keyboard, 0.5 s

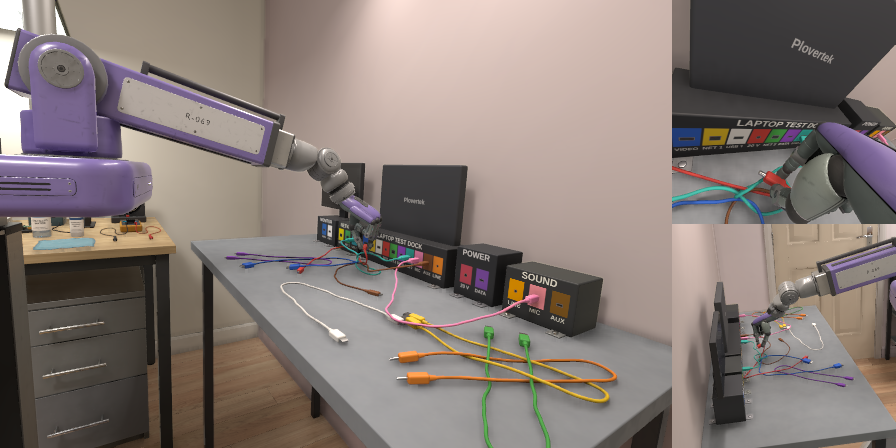R 82 180 903, 1 99 17, 99 2 -16, 0, tips 15 40 122, 16 60 122, 7 32 70, -8 29 64, -17 31 56. Base. Camera 248, 1 14 99, 100 -5 0

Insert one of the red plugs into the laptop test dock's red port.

> a6 f1 i1 e22
